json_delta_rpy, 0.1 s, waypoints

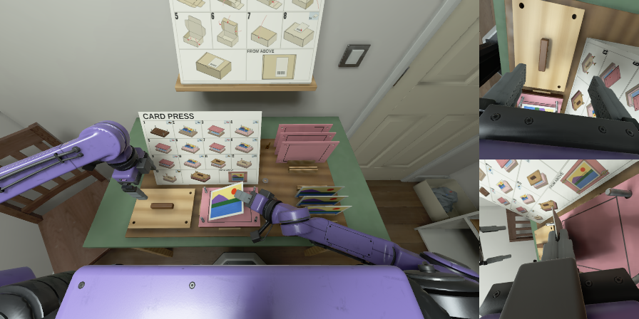R 351 -1 119, 54 69 -49, -1 -57 -82, 4. L 374 299 177, 0 0 -100, 100 0 0, 94. Base. Head 0 57. Camera 120 0 704, 54 0 -84, 0 -100 0

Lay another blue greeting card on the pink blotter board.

{"right": {"position": {"x": 0.2, "y": 0.0, "z": -3.7}, "rotation": {"roll": 0.2, "pitch": 0.1, "yaw": 0.3}, "grip": 0.00}, "left": {"position": {"x": 0.2, "y": -0.1, "z": 0.0}, "rotation": {"roll": -0.2, "pitch": 0.0, "yaw": 0.0}}, "base": {"forward": -0.1, "left": 0.0, "turn_left": 0.0}, "head": {"pan": 0.8, "tilt": -0.3}}
